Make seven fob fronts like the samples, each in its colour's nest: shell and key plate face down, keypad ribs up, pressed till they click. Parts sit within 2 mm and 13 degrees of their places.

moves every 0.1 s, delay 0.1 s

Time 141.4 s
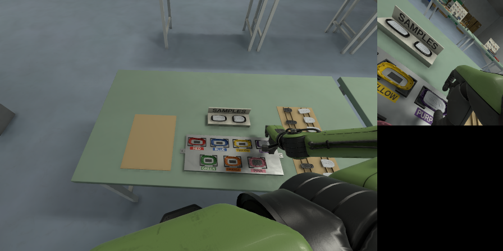C557 R585660329512599499510500599028t515517607i516577607m507543574r490540566e619558277

R502509500501497505500
R500508500501498505500e503514482
R500506500
R500504500500500502500
R499502501
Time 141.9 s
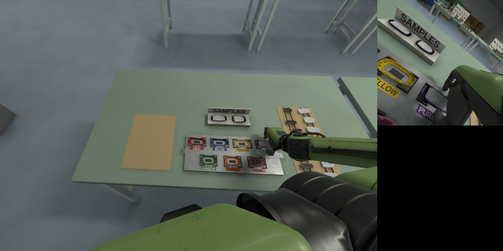C557 R586665330504600500507500600028t516517607i516577607m507543574r490540566e621564269

hold
R500500500
hold
Rt501505499i501496500
Rt501512500i501488501
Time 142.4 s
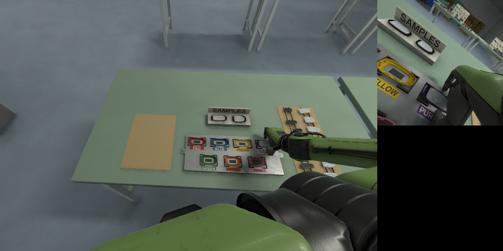C557 R586665330503600500507500600028t516517607i516577607m507543574r490540566e621564269

Rt501508500i501496500
Rt500502499i500499499m500500499r500500499
Rt500501499i500500498m500500497r500500497
hold
Rt500502500i500497500m500500497r500500497
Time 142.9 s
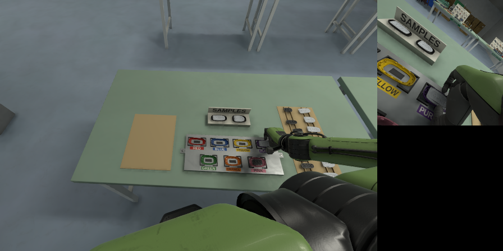C557 R586665330503600500507500600017t517525606i517570606m507543572r490540564e621564269

Rt500503500i500497500m500500497r500500497
Rm500500497
R500499499m500500497r500500497
Rt501504499i501497499m500500497r500500497
R500499499m500500497r500501498
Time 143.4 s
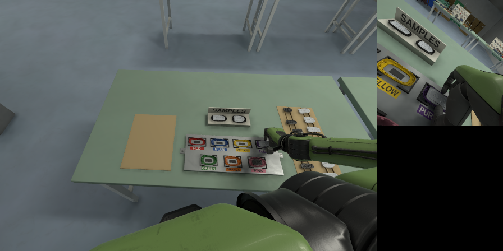C557 R586665330503600500507500600016t517525606i517569607m507543568r490540560e621564269

Rr500501498
R499500500i500496499m500501498
Rr500501499
hold
hold
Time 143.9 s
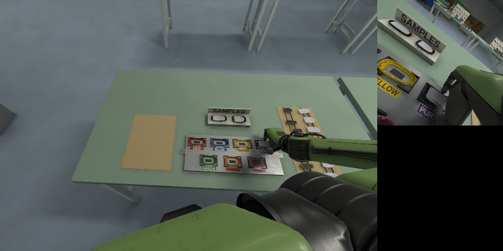C557 R586665330503600500507500600017t517525607i517569607m507544564r490542557e621565268

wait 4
Rt500502499i500498499
Rt499500500i500499500
Rt500498500i500502500
Rt500497500i500503500
Rt500495500i500505500
Rt499494500i499505500m500499504r500499504
Ri499504500m500500506r500499505
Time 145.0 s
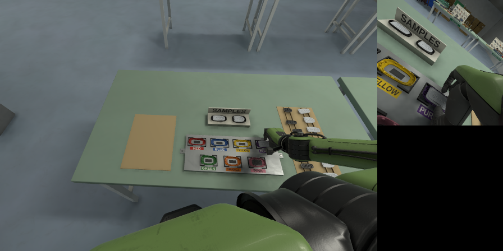C557 R586665330503600500507500600021t517522606i517572607m507544564r490542557e621565268

Rm500499507r500499506
Rm500500506r500499505
hold
R500497500500501498500
R500490500499503495500r500500501
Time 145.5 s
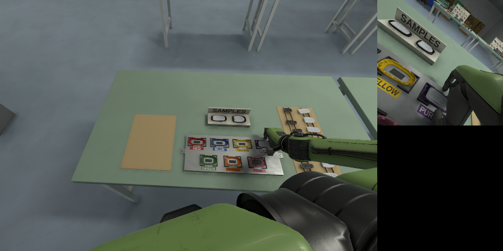C557 R586665330503600500507500600027t516518606i516576607m507543573r490540565e621565268

R499488500499503494500m500500501
hold
R499498500500501499500
hold
hold
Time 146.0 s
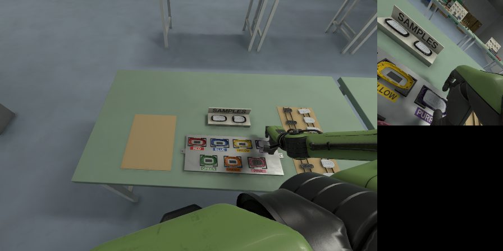C557 R586661330509600499511500599027t516518606i516576607m507544574r490540566e620559275

R500499500
R500492500e499490503
R500483500e500482502
R500476499e499476503
R500472499e498473506
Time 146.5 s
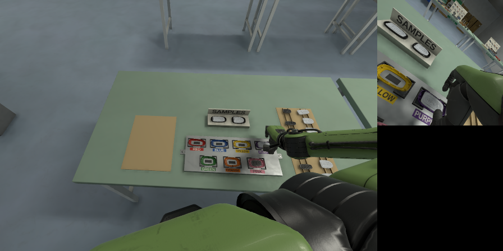C557 R586661330510600499511500599027t516518606i516576607m507544574r490540566e619558276

R500471500e498473507
R501474500e499475504
R502476499e500478500
R502478498e501480497
R501484499e502486492
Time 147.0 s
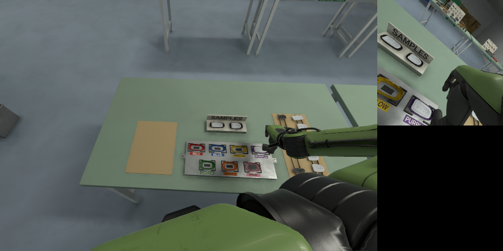C557 R586661330511599499511500599027t516518606i516576607m507544574r490540566e619557278

R501493499e502495494
R500499500
hold
hold
hold
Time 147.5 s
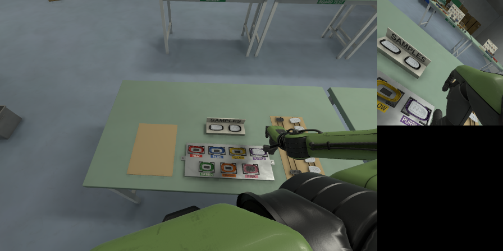C557 R586662330509600499511500599027t516518606i516576607m507544574r490540566e619559276

R507505500499500501500
R516511500
R525517500499500502500
R530519500499500503500
R534519498498500503500
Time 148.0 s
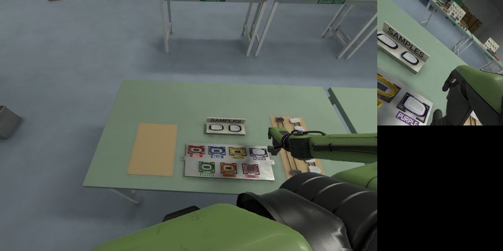C557 R592666330508600497511502599027t516518606i516576607m507544574r490540566e620561272

R536519496498500503500
R537518494499500503500
R538515492499500503500
R538513489499500503500
R538512488500500503500
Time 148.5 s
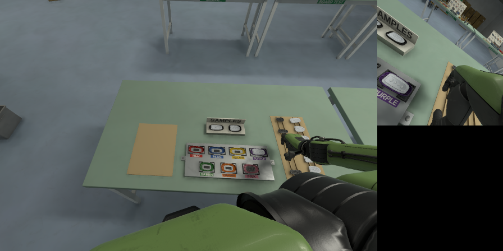C557 R611676327502600495510505599027t516518606i516576607m507544574r490540566e621566265

R537510486500499503500
R537508484500499503500
R537506482500500502500
R536504480500500502500
R532504479501500502500
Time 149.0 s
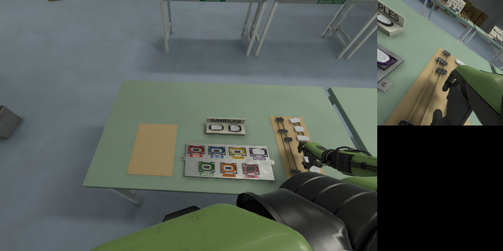C557 R631681319496600494509506599027t516518606i516576607m507544574r490540566e621572257

R526504479501500502500
R518504482501501502500
R511505486501501501500
R505504492
hold
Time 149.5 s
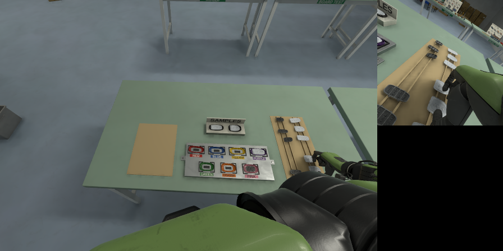C557 R643683309492600496509505599027t516518606i516576607m507544574r490540566e620577251

R500500500500500500500
hold
hold
R500501500502498499500
R500503500503497499500
R500505500502499497500
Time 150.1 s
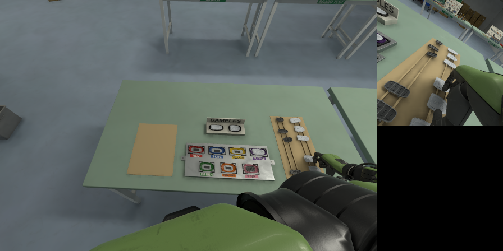C557 R644684308493600498508503600027t516518606i516576607m507544574r490540566e619578250

R500507501501500496500
R499508500501500496500
R500507500501501496500
R500505500501501497500
R500504500500500498500
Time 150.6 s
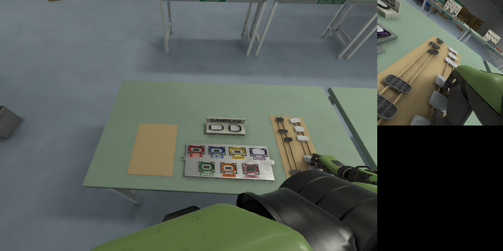C557 R644687308500600500508500600027t516518606i516576607m507544574r490540566e618582248

hold
hold
R500500500500500500500
hold
hold
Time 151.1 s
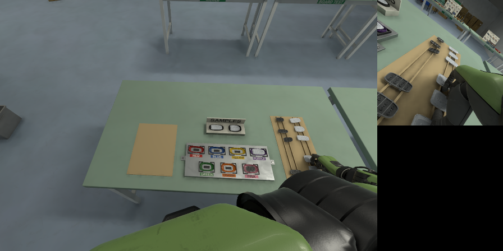C557 R644688308501600500508500600027t516518606i516576607m507544574r490540566e617583248

Rt500504500i500496500
Rt501511500i501489501
Rt500502500i500498500m500500499
Rt500503499i500498499m500500497r500500497
Rt500502499i500499498
Rm500500497r500500497
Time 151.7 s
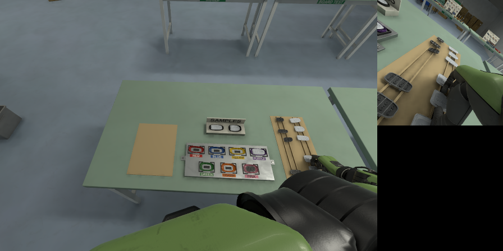C557 R644688308501600500508500600020t516523606i517571607m507544573r490540565e617583248

Rm500500497r500500497
Rt501503500i500497500m500500497r500500497
R499499500m500500497
R500494500498499501500m500500497r500501497
R499488502497499502500t500504499i500496499m500500497
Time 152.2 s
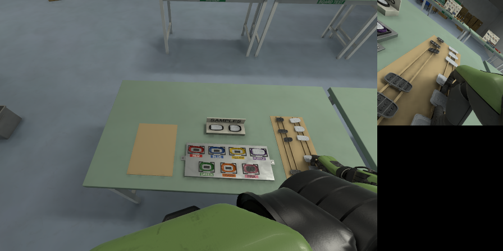C557 R644688308501600500508500600016t517525606i517569607m507544569r490540560e618583248

R494486509497498502500m500500497
R487488515498497501500i501496499m500501498r500501499
R477491520499496501500
R467494521500496501500
R458498519501497501500
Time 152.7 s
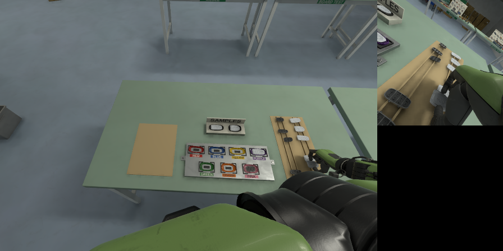C557 R639682314498600496503504600017t517525607i517569608m507544565r490542558e620575254

R452500515501497501500
R449500510502498501500
R449500506
R449500501502499500500
R449500497
